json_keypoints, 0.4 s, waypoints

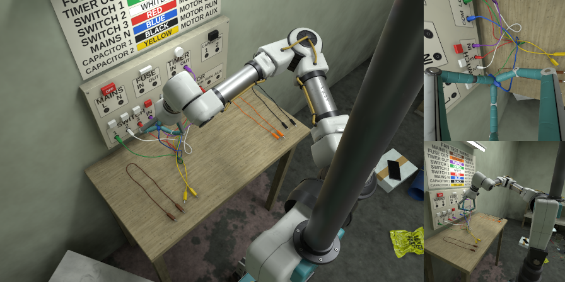R 592 -15 222, 45 8 -89, -75 57 -34, 8, tips 0 -8 165, 10 4 167, -11 5 167. Base. Camera -17 295 1036, 44 -41 -80, -66 -75 1
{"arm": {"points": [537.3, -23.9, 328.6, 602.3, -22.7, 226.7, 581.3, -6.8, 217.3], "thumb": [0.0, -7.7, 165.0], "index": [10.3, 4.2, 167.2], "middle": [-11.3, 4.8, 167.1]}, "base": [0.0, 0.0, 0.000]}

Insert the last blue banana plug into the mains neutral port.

{"arm": {"points": [605.4, 6.8, 316.8, 703.0, 18.6, 247.3, 690.0, 22.7, 232.6], "thumb": [0.0, -7.4, 165.5], "index": [-2.6, 3.2, 160.2], "middle": [0.9, 2.3, 160.9]}}
